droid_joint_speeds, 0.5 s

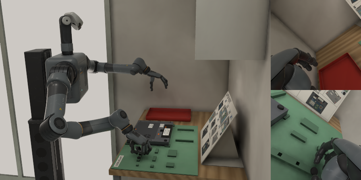R joints -2 57 -44 127 -1 -73 83, 439 -237 15, 0 0 -100, 94 -34 0, 13, tips 17 26 107, 26 66 109, 6 44 75, -13 41 66. L joints -1 77 -6 119 45 -52 39, 573 400 215, 18 6 -98, -98 1 -18, 85, tips 17 4 124, 28 -97 125, 6 -98 125, -17 -97 121. Torso joints 683. Base. Camera 453 -1560 666, -2 97 -23, 100 2 -3

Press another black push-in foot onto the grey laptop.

[0.00, 0.00, 0.00, 0.00, 0.00, 0.00, 0.00, 0.96, 0.000, 0.010, 0.000, 0.000, -0.018, -0.001, 0.000, 0.000, 0.000, 0.000, 0.000, 0.000, 0.00, 0.00, 0.00, 0.00, 0.00, 0.00, 0.00, 0.12, 0.000, 0.000, 0.000, 0.000, 0.000, 0.000, 0.000, 0.000, 0.000, 0.000, 0.000, 0.000, 0.000, 0.000, 0.000, 0.000]
